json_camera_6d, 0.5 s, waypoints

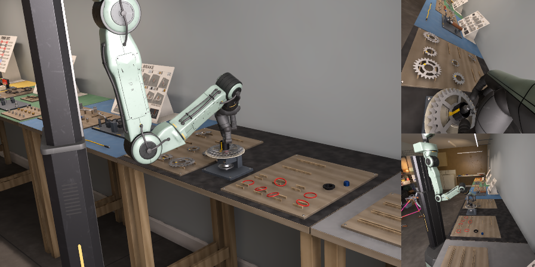R 93 25 1863, 15 93 32, -11 -31 94, 30, tips 22 23 129, 22 90 131, 8 52 89, -14 49 79. Base. Camera 691, -8 -95 -29
{"arm": {"position": [0.093, 0.025, 1.863], "rotation": [-0.982, 0.178, -0.058, -0.112, -0.309, 0.944], "gripper": 0.030, "thumb": [0.022, 0.023, 0.129], "index": [0.022, 0.090, 0.131], "middle": [0.008, 0.052, 0.089], "ring": [-0.014, 0.049, 0.079]}, "base": [0.000, 0.000, 0.000]}

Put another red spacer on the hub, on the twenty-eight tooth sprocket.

{"arm": {"position": [0.091, -0.003, 1.854], "rotation": [-0.983, 0.177, -0.059, -0.112, -0.309, 0.945], "gripper": 0.030, "thumb": [0.022, 0.022, 0.129], "index": [0.022, 0.090, 0.131], "middle": [0.008, 0.052, 0.089], "ring": [-0.014, 0.049, 0.080]}, "base": [0.000, 0.000, 0.000]}
